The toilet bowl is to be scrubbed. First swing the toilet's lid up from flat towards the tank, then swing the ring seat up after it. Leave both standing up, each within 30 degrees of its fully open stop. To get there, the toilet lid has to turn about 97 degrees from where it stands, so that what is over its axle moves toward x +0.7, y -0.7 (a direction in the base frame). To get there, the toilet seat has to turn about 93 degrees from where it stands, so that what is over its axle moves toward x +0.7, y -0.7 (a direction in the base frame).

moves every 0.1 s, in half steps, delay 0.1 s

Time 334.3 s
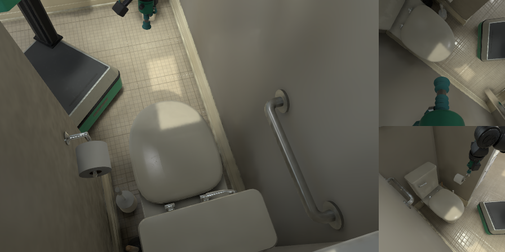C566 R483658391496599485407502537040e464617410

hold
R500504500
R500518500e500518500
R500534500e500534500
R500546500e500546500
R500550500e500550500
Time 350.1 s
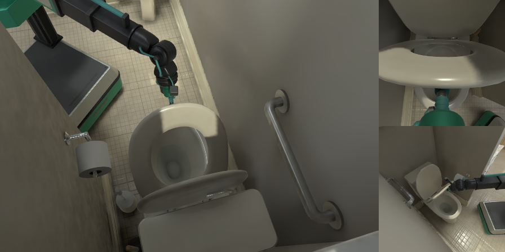C566 R502721359517580443413486454040e472683402

R529450403
R529456403
R531460401
R531466401
R529474403
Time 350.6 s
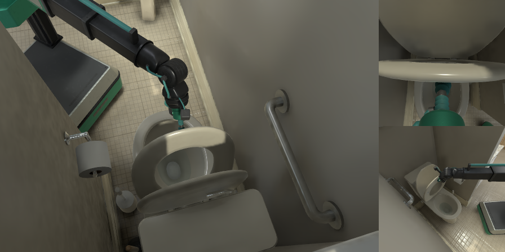C566 R511708330518579441413485454040e483670373

R529478403
R525486419
R520490434
R515494447
R513496456
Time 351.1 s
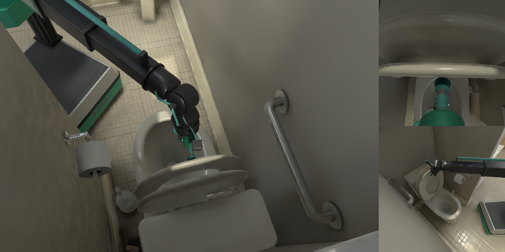C566 R517704309518579441413485454040e490667354

R511498467
R508500474
R503500485
R501500496
hold
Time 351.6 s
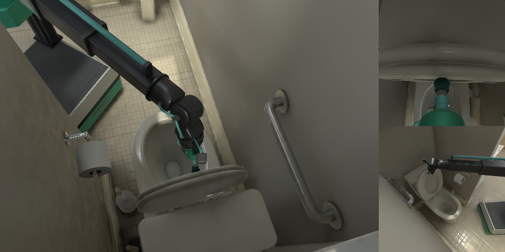C566 R519704303518579441413485454040e492667348

hold
R492498526
R482494557502500500500
R475488581502500502500
R473484590504500501500
R471478597504500501500
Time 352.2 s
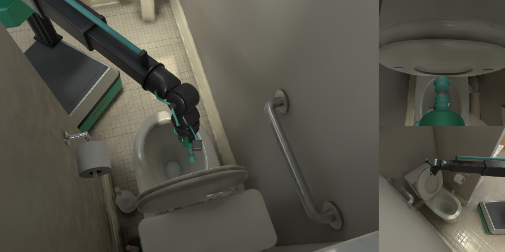C566 R515702317517580442413485454040e487664363

R471474597504500501500
R471472599504500501500
R472472592504500501500
R477472579504500501500
R481478562
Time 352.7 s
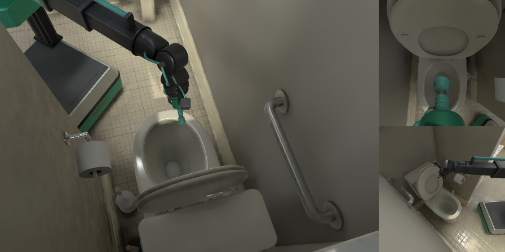C566 R507695342517582445413487453040e478657385

R490488537502500502500
hold
hold
hold
hold
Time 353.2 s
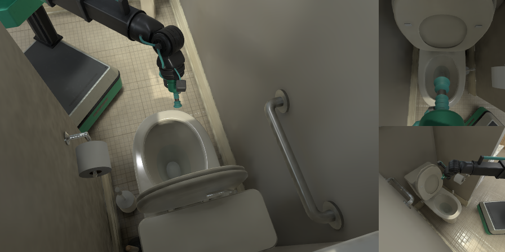C566 R505693349516583447413487453040e477655389

hold
hold
hold
hold
hold
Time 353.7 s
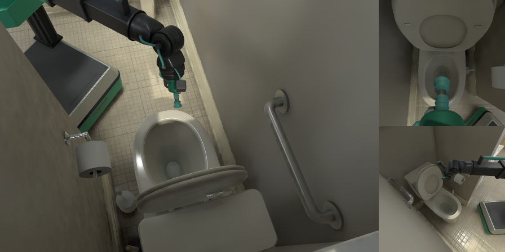C566 R505693349516583447413487453040e477655388

hold
hold
hold
hold
hold
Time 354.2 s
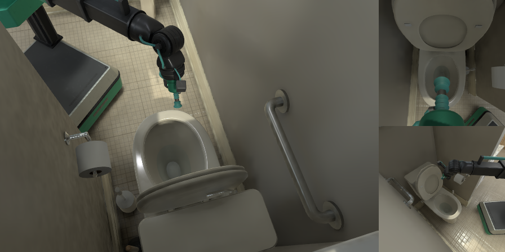C566 R505693349516583447413487453040e477655388

done
